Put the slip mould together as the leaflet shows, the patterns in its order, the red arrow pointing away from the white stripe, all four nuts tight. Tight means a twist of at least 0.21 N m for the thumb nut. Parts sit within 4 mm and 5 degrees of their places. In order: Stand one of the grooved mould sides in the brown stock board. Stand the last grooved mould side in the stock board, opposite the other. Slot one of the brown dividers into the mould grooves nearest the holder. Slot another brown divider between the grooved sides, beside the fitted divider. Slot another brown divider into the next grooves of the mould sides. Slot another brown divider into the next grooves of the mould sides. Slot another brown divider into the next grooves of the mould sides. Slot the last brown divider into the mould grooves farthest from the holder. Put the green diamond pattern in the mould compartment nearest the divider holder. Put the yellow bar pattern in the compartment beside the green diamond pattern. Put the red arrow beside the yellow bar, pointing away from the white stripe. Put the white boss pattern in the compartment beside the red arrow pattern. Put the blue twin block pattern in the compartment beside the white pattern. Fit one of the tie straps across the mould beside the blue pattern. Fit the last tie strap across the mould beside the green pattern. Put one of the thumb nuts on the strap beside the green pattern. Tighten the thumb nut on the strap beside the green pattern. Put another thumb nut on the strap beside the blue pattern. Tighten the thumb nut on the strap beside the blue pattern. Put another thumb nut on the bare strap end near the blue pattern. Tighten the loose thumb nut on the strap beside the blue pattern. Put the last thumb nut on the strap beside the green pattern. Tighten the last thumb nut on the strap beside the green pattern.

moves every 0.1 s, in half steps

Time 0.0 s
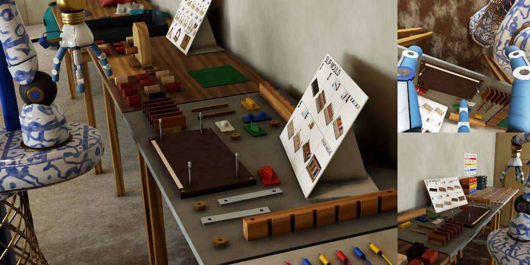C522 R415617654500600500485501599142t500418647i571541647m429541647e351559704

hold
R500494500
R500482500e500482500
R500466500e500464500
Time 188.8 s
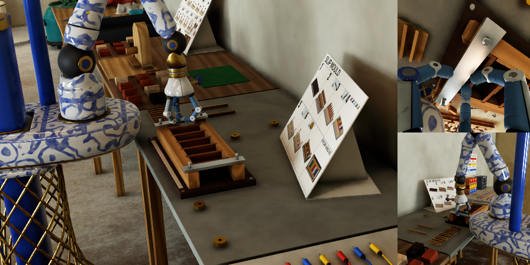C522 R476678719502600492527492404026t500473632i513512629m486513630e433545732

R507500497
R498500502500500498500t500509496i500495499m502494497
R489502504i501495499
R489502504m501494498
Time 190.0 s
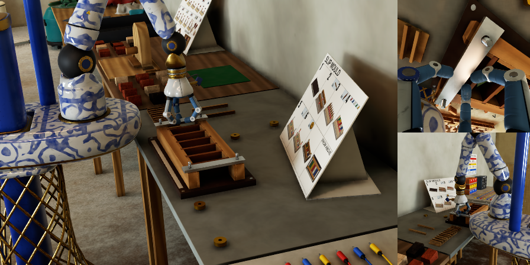C522 R475678720502600492527492404027t500474632i514513630m486513630e433545732

Rt500508496i499495498m501495498
R502506498
R499510494
R499508496
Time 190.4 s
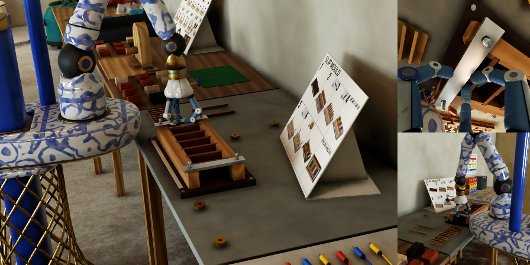C522 R475679720503600493527492404027t500474632i513513629m486513629e434546732

Rt500509497i499494499m502494498
Rt500510497i497494498m504493498
Rt500510496i497493497m504493497
R498506498t500508497i497495498m503495498
R498504498t500503499i499498499m501498499
R500502498t500499500i501500500m499500500
R500500498t500498500i502501500m498501500
R500498498t500498500i503501500m497501500
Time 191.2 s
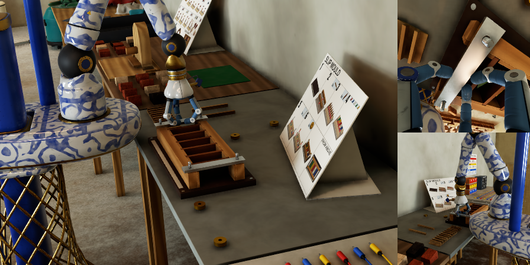C522 R475679720503600493527492404028t500472632i514513629m487514628e434546732

Rt500498500i503501501m497501501
R500498500t500495501i507503501m493503501
Rt500495502i509503503m491502503
Rt500498501i509502503m491501503
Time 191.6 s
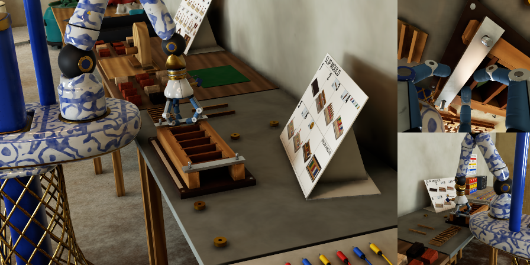C522 R475679719503600493527492404040t500467633i520516630m480516630e434546732

R500496500i506500502m493500502
R498480500t500502499i504500501m496500501
R498462500
R500458500m499500501
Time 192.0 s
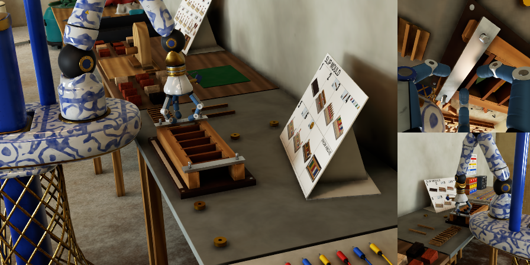C522 R475676719503600493527492404046t500468633i526516632m474516632e430544731

R502466500
R502480500
hold
hold
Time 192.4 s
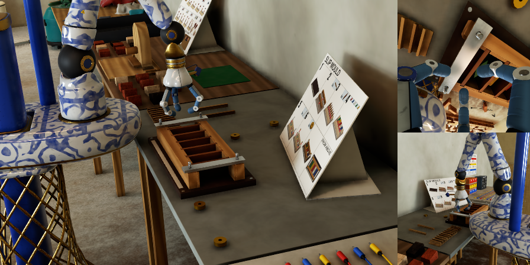C522 R475670720503600493527492404047t500468632i527516632m473516633e426542729

hold
Rt500498502i502501502m498501502
Rt500489509i512506510m489506510
Rt500471515i527515515m473515515
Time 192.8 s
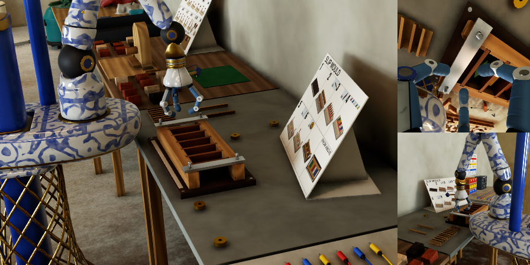C522 R475670720503600493527492404055t500465636i530518636m470518636e426542729

Rt500460512i535520512m465520511
Rt500463504i531517504m469518504
Ri519511499m481511499
hold
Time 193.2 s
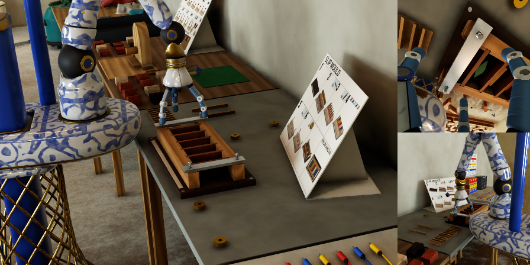C522 R475670720503600493527492404142t500421647i568539647m431540647e426542729

hold
Rt500499500
hold
R500488500500498500500t500510500i495497500m505497500
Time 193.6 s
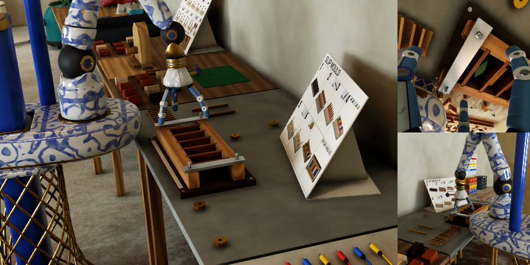C522 R475670720503600493527492404142t500418647i571541646m429541647e426542729

R502468500500496500500t500513500i490494500m510495500
R514460500500478502500t500511500i490494500m510495500
R535466500499450506500t500507500i491494500m509495500
R551482500501426508500t500506500i490494500m509494500
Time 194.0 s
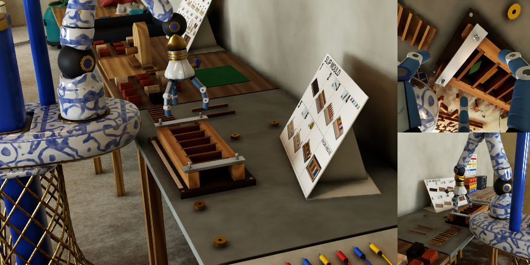C522 R479663720503600493544492410121t500432647i560534647m440535647e423540725

R559498500501412508500t500505500i490494500m509494500
R561508500503406507500t500505500i490495500m509495500
R563510500503406505500t500506500i490495500m509495500
R563510500503406505500t500507500i490494500m509495500
